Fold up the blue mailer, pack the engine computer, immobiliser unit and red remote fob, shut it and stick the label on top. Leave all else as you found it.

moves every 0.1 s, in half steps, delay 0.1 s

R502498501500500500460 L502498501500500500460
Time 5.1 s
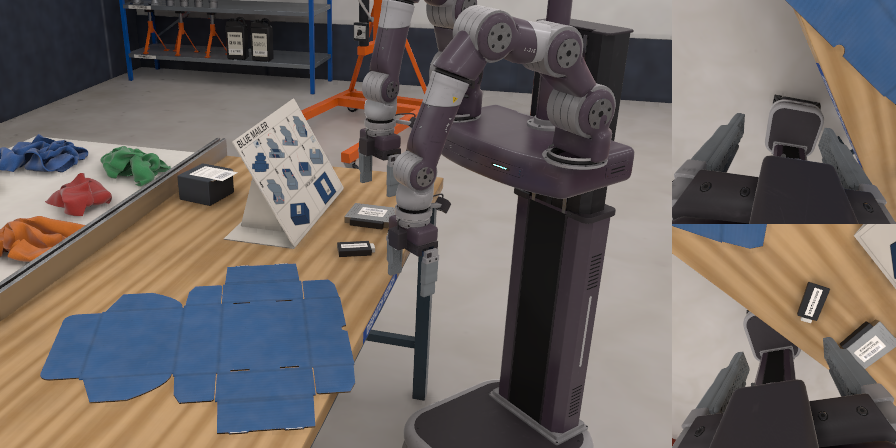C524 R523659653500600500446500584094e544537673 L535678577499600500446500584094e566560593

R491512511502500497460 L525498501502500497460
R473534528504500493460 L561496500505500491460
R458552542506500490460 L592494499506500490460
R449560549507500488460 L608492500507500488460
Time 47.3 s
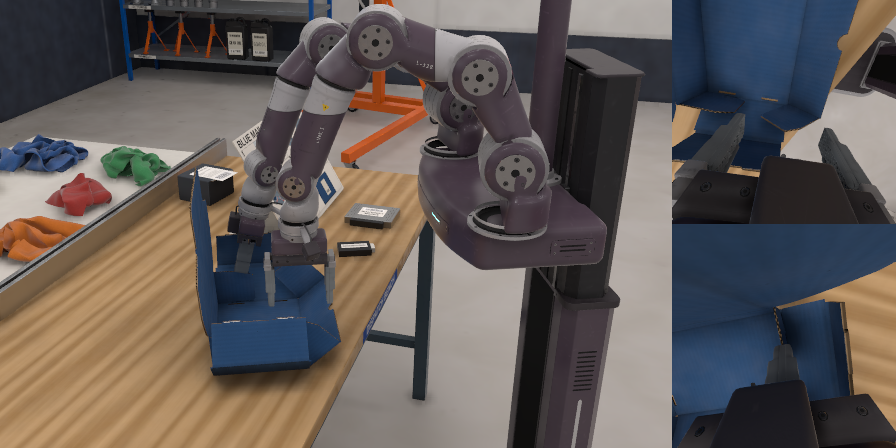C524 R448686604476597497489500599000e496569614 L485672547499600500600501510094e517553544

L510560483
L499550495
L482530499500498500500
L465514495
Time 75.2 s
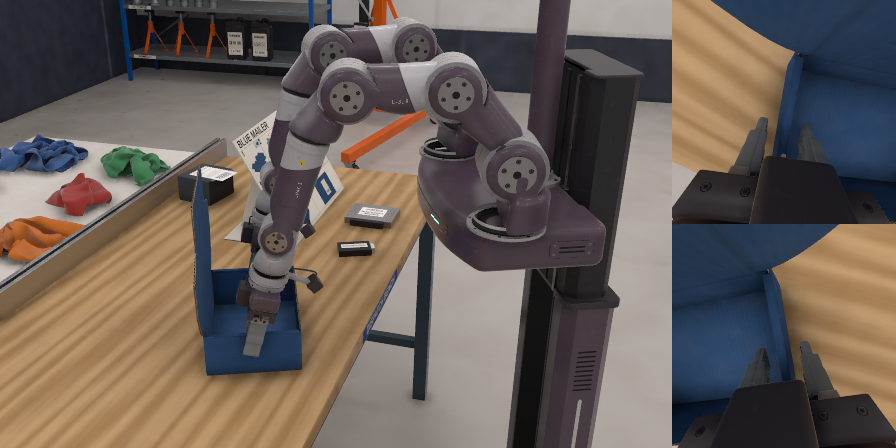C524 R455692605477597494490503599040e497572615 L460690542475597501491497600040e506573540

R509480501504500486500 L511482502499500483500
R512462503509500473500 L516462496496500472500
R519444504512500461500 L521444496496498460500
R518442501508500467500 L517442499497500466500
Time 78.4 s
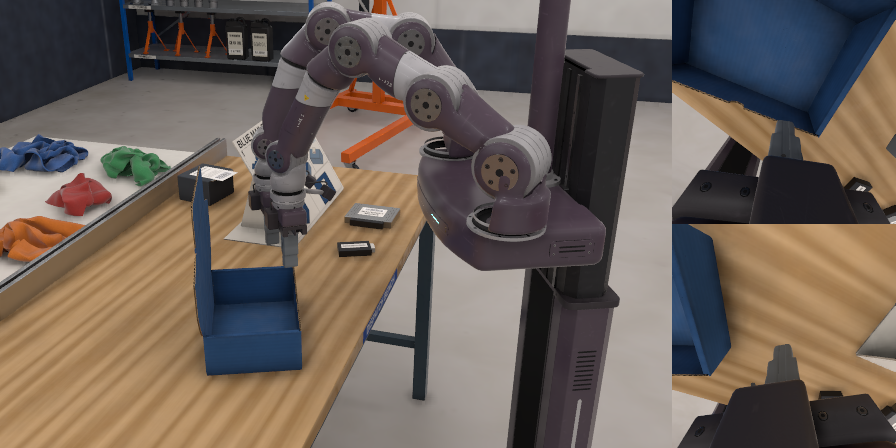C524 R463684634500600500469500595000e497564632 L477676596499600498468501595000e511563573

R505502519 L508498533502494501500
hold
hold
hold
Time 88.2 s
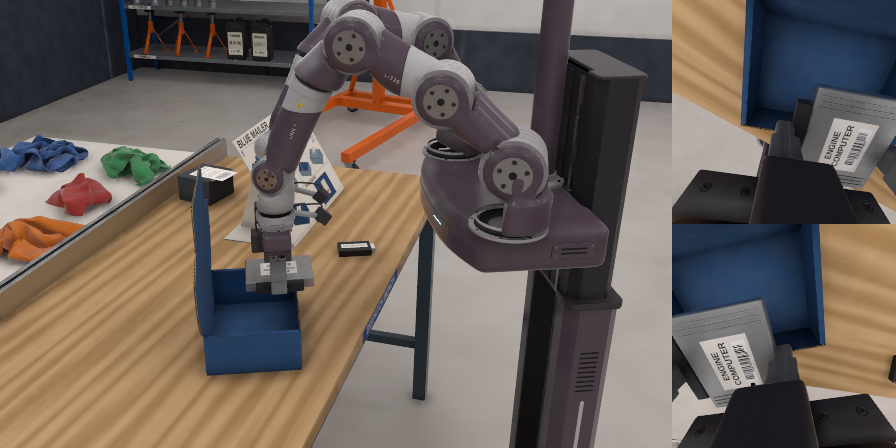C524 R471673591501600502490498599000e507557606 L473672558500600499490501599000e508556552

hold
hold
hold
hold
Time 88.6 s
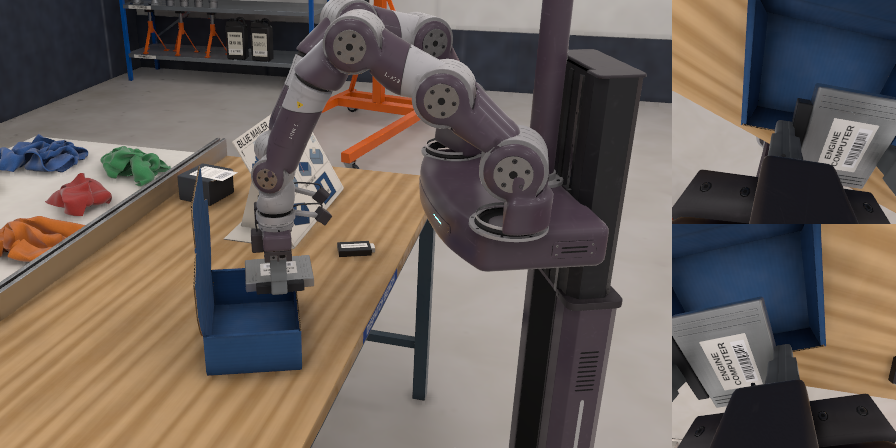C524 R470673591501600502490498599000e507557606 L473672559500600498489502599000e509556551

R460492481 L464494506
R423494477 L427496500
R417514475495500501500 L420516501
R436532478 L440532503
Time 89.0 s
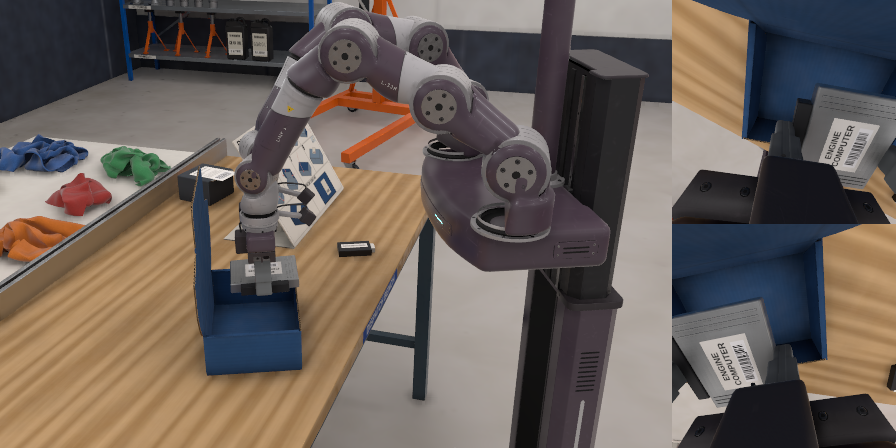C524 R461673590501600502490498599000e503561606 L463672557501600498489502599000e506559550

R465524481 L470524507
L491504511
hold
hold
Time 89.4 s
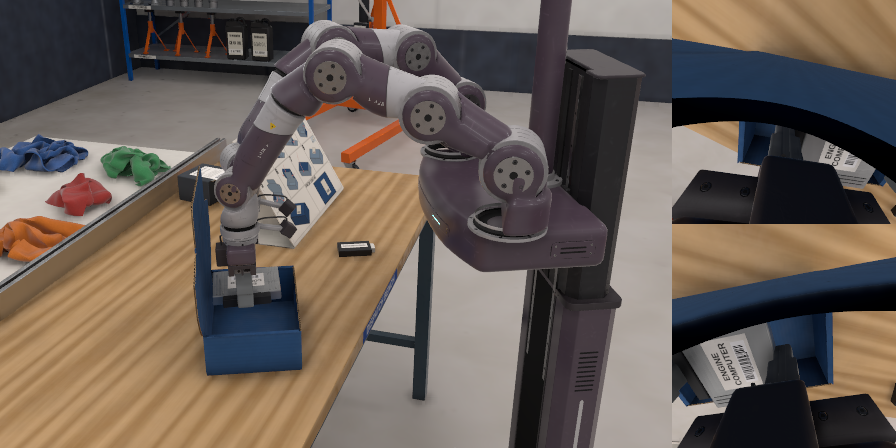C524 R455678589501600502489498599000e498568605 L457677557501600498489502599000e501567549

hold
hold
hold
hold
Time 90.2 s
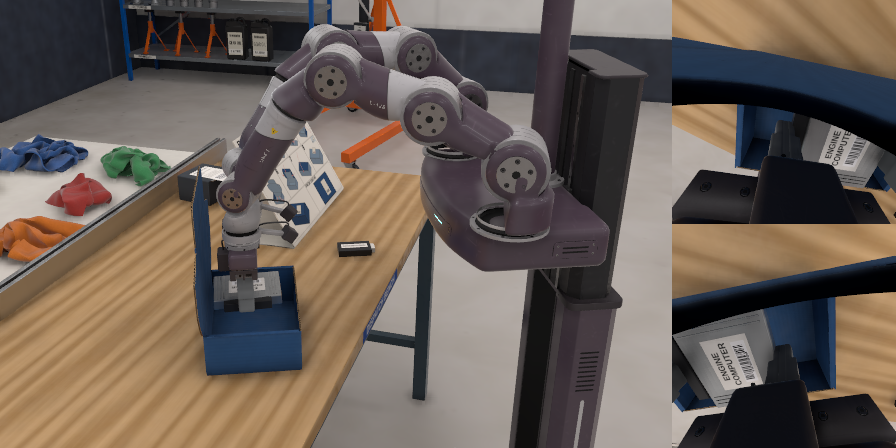C524 R455684589501600502489498599000e497570605 L458683557501600498489502599000e500569549

R497578486 L500580512503500502500
R499556486 L503558511
R501538487 L503538514
R498522487 L502522513
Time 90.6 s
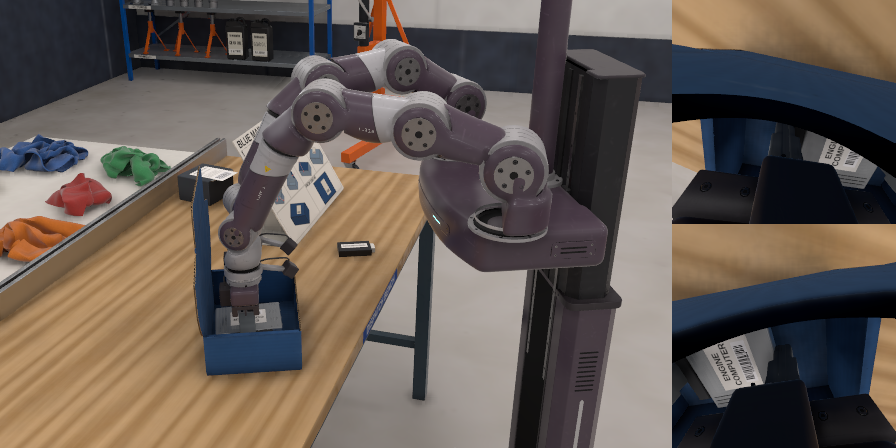C524 R455700589501600502489498599000e493584603 L457699557501600498489502599000e496583550

R498514487 L500514512
R497504486
R497502489 L501504510
R497500498 L502502501
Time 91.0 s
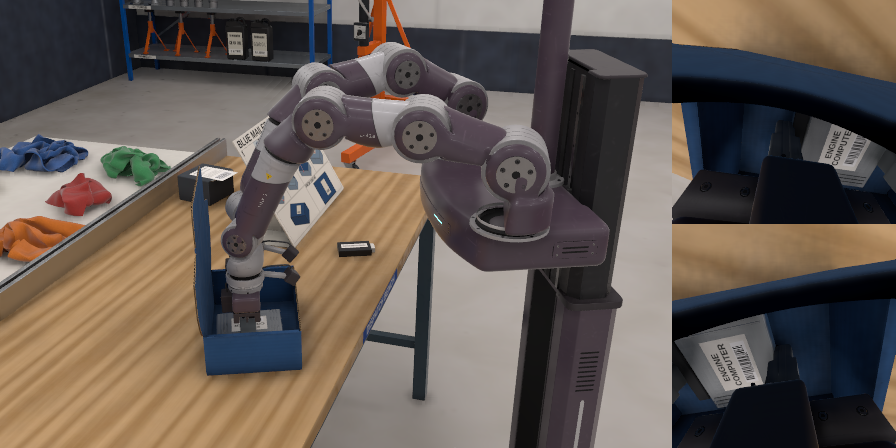C524 R455703589500600502489498599000e492588603 L458702557500600498489502599000e495586550

R497498505 L502502492
R496498507497500501500
hold
L503496499
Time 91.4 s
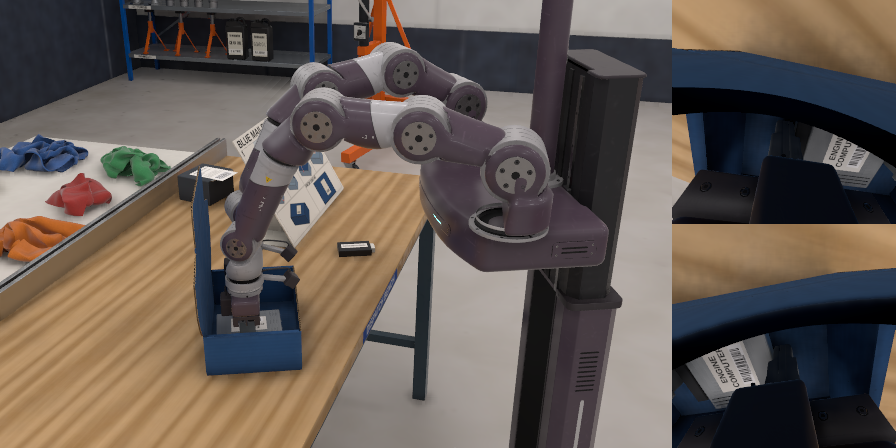C524 R454703590500600500489500599000e492588604 L457703556500600500489500599000e495587549

hold
hold
L503498499
hold
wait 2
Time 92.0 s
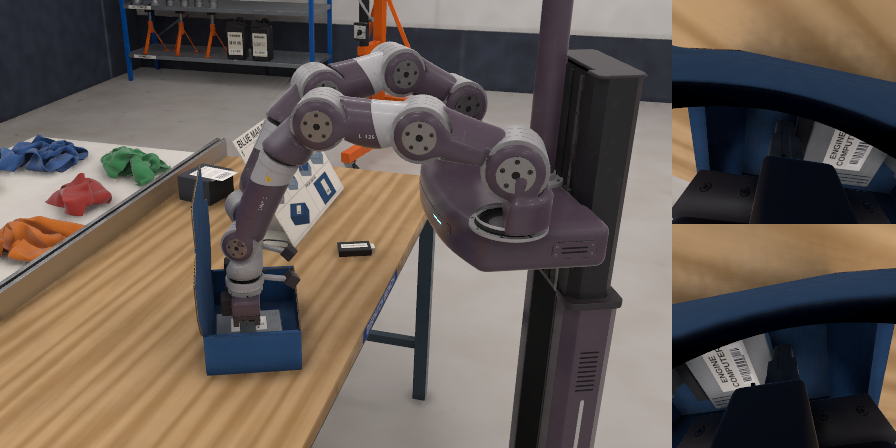C524 R454703590500600500489500599000e492588604 L458702555500600500489500599000e495586549

R502478501 L502486501
R502458501 L502474501
R503440499 L502468501
R503430499 L503466499
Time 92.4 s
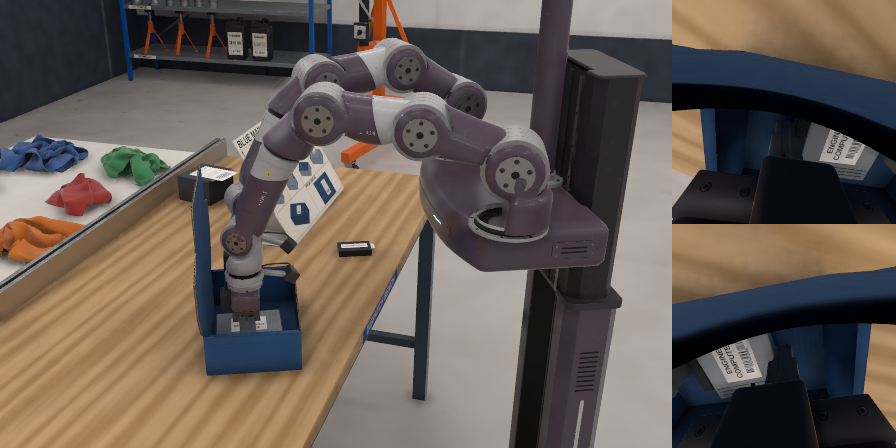C524 R454698590500600500489500599000e493584604 L458699555500600500489500599000e495584549

R503416499 L500460500
R503408507 L503454499
R502406527500500504500 L502450501
R503412553499498509500 L503448499
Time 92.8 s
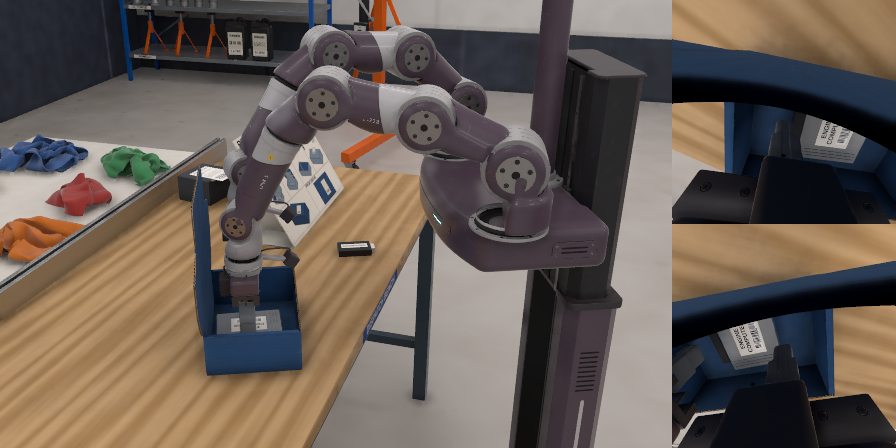C524 R454680591499600500489500599000e497571606 L458691555500600500489500599000e497578549

R502430578498498511500 L505448496
R501446594498498511540 L510450492
R502452602498500511540 L512452488
R502452602499500513540 L514454485
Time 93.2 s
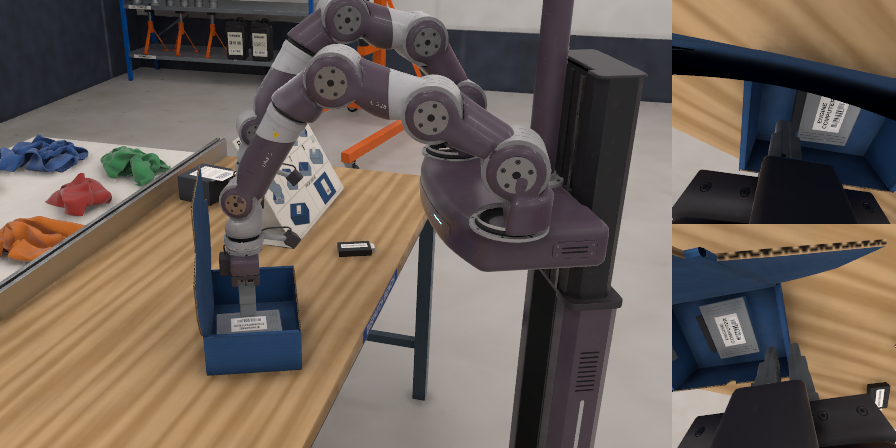C524 R454666608490599498488501599031e503556616 L459680554500600500489500599000e500569547

R502452602499498513540 L518462478
R502452602499498513537 L524470472
R502452602499500513500 L530480467
R502454602502500513500 L533486461503500499500
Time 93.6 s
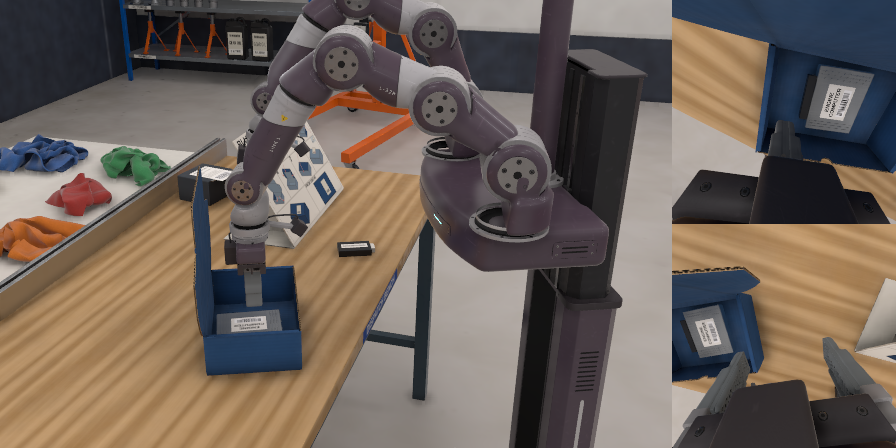C524 R453656629480598495487502599093e510547629 L463673549500600500489500599000e504561545

R502452602501500514500 L535490458
R501452599499498513500 L537490459
R502452602499498513500 L537490459
R501452603499500513500 L537492459
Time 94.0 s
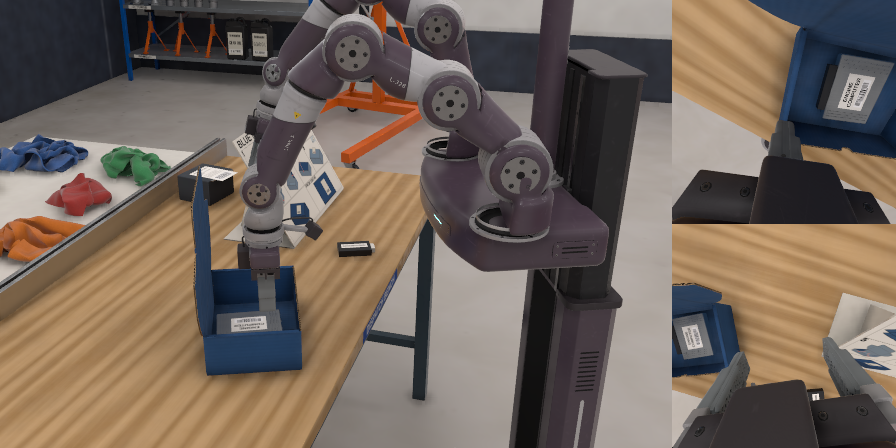C524 R453646650471595494485502599093e518542640 L470671541500600501490499599000e507556539

R502452602499500513500 L534492460
R500452600501498514500 L533492461
R501452599501498514500 L533492461
R500454596499500513500 L533492461500500500500
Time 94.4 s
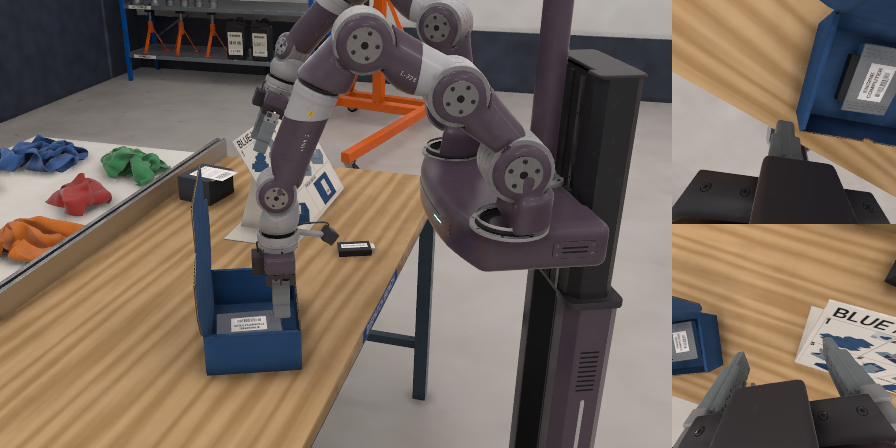C524 R453636671461592492484502599093e524540649 L477669533500600501490499599000e511552534

R500456589499500513500 L532492463
R501460580499500513500 L530494467
R500464570499500513500 L525494471
R499470560499500513500 L522494476
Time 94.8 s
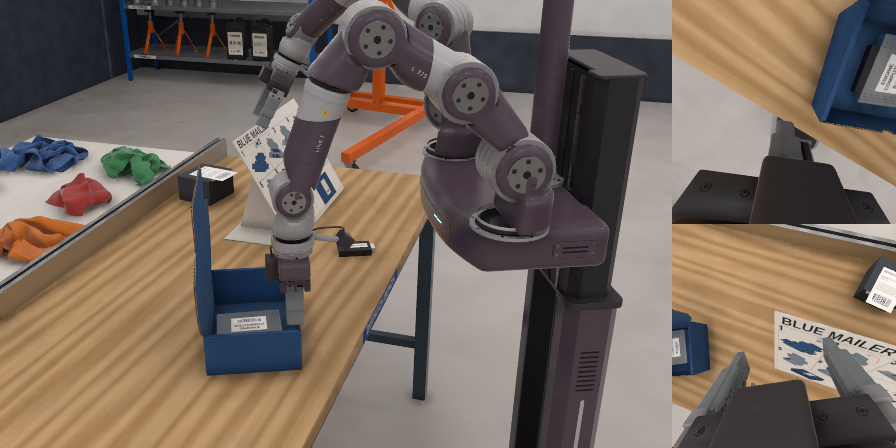C524 R453627690453588490483502599093e527541657 L483668525499600501490498599000e514549529

R499474548501500514500 L520494479
R499478539499500513500 L517496480
R501484522499500509500 L513498487
hold
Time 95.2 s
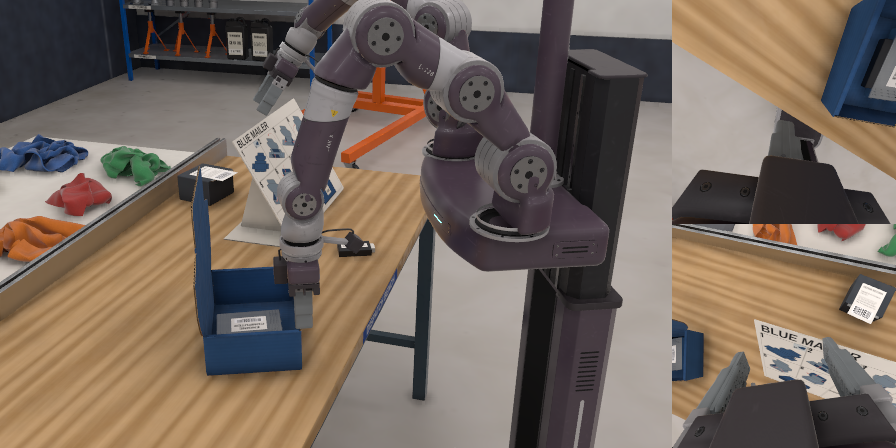C524 R452623700445583488483502598093e529543662 L486667521499600501490499599000e516548526

R503496499
L501498498502500501500
L501498498
hold
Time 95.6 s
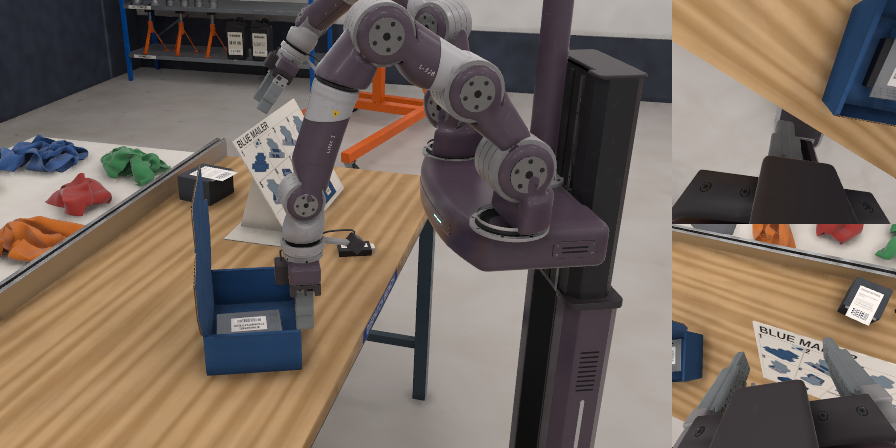C524 R452622700445582489483502598093e529543663 L486667521499600502490498599000e516547525

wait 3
R502498497 L502500497
hold
R504498498
L501498498
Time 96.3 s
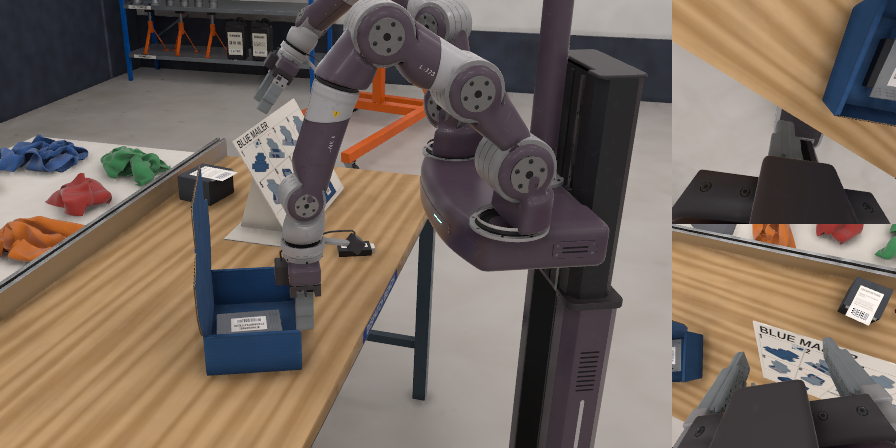C524 R452622700445582489483502598093e529543663 L486667521499600502490498599000e516548525

hold
B500498501
B500492502
B499483503
B499474504
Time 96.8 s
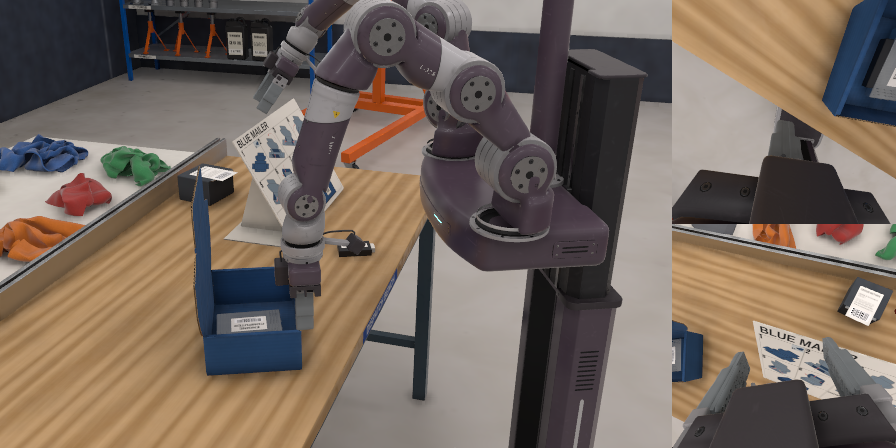C524 R452622700445582489482501598093e529543664 L486668521499600502489498599000e516548526

B498465505
B498457506
B498449508
B498443509
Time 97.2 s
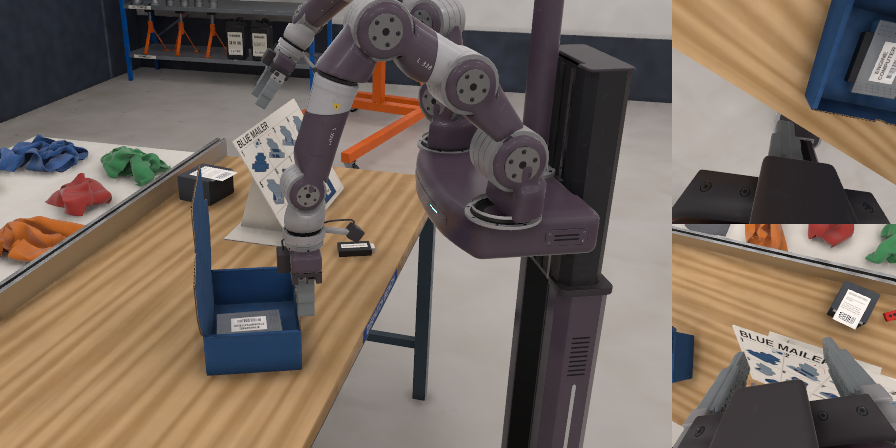C524 R450622712445582488481501598093e527543677 L486667534499600502488498599000e516548539

B498438510
B498435510
B497432511
B497429511
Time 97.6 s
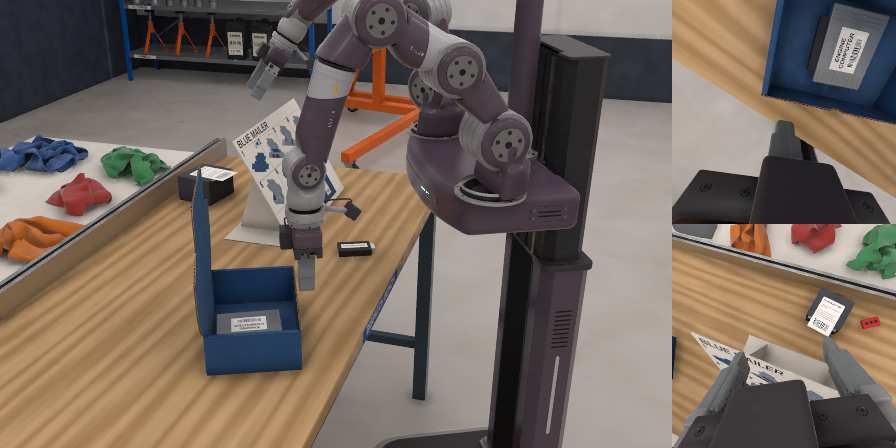C524 R444622734445582486478502598093e522543701 L485667557499600502485498599000e515548562

B497429511
B498431510
B498433510
B498436510
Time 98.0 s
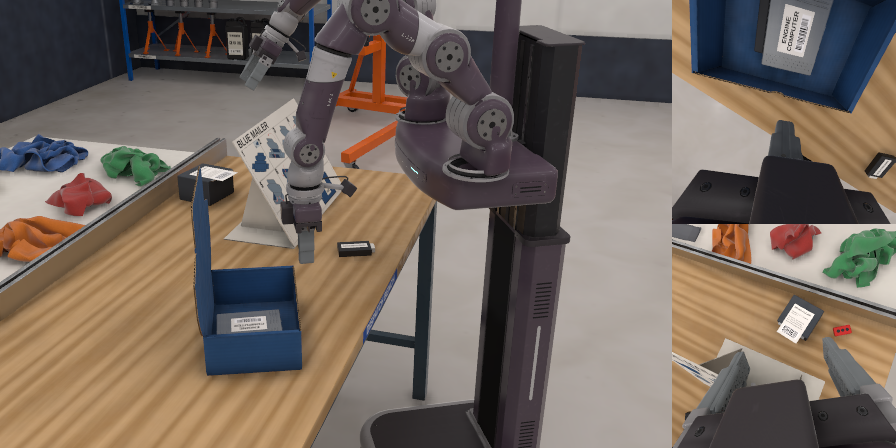C524 R437623760446582484475502597093e516543728 L484667584499600502482498598000e514548590

B498440510
B498447508
B498453507
B498461506
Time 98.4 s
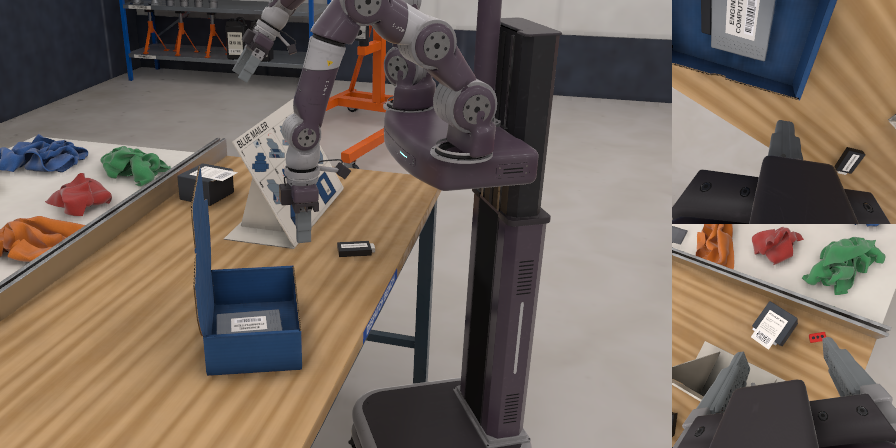C524 R430623781446582483472502596093e510543752 L482667606499600502479498598000e511548613

B498469505
B499478504
B500487502
hold
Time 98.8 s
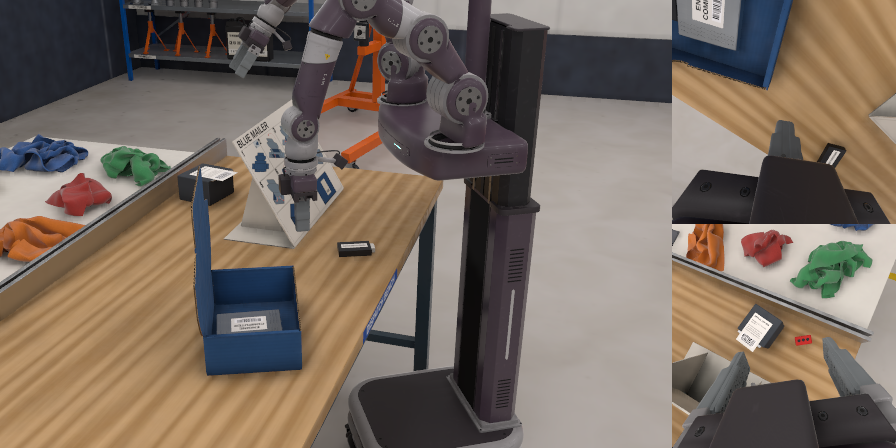C524 R426623793446582482471502596093e507543764 L481667619499600502478498597000e510548626

hold
hold
hold
hold
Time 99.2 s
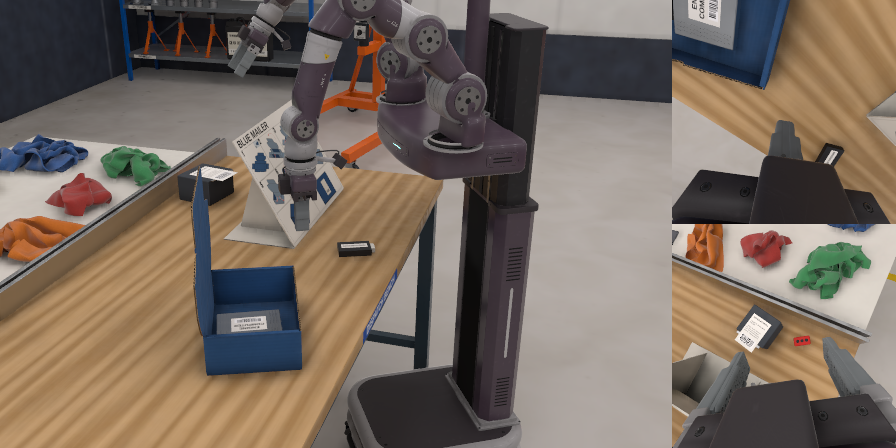C524 R426622793446582482471502596093e506543765 L481668619499600502478498597000e510548627

hold
hold
hold
R502520501
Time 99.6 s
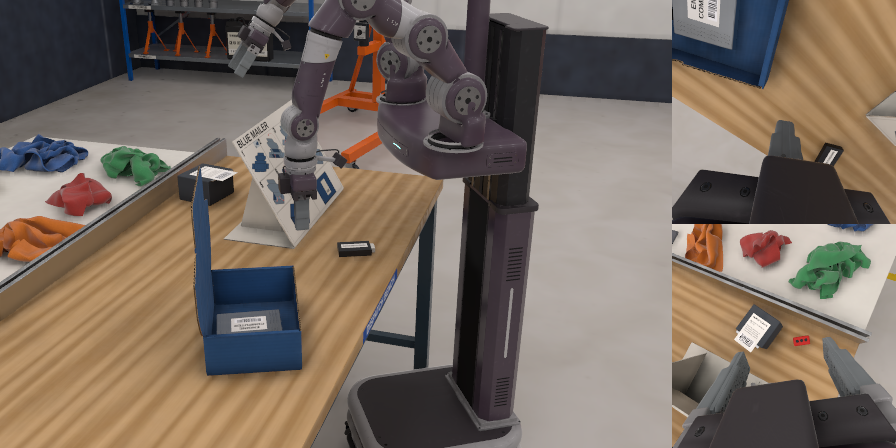C524 R426623794446582482471502596093e506543766 L480667620499600502478498597000e510548627

R500546504
R496570507500502500500
R494586510
R495594509502502501500
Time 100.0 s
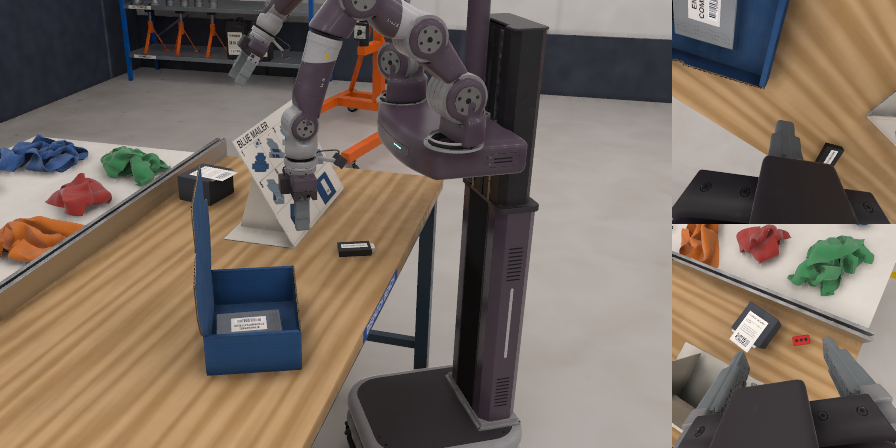C524 R425631794446582482471502596093e503547768 L481667619499600502478498597000e510548627

R497598510
R497596510502502501500
R495598511503504499500
R495598511
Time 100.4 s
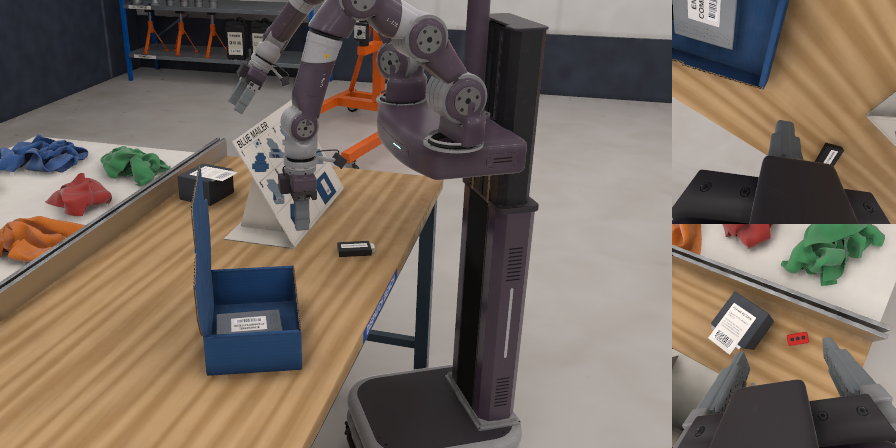C524 R423652796446583483472502596093e496559773 L480667619499600502478498597000e510548627

R495598509502502501500
R495592509
R495586509502504501500
R498572508
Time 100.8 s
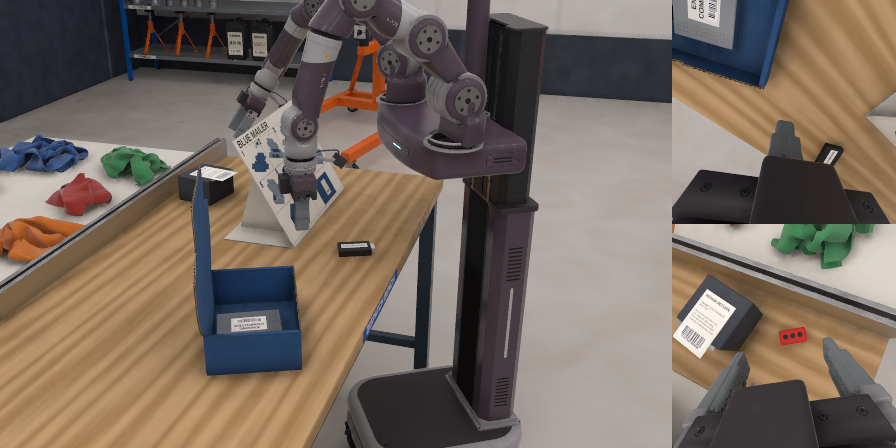C524 R422673799446583484473501596093e491575778 L480667619499600502478498597000e510548627

R499552506
R500526504
hold
hold
